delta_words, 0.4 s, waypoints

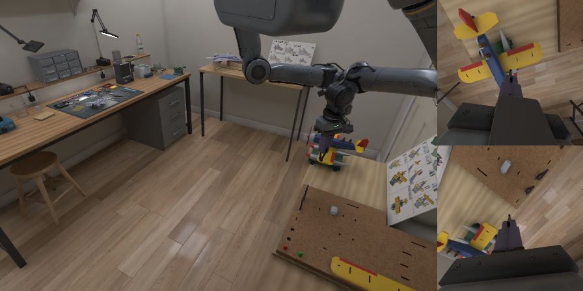R 393 499 751, 0 100 0, -95 0 -32, 4. L 497 505 923, 0 100 -1, -85 -1 -52, 4. Base. Camera 1534, 1 55 84, 100 -1 0

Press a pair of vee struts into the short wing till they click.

R right 56 down 20 away 84 ccw 25 close 4 L right 52 down 13 away 78 ccw 25 close 4 B500500500
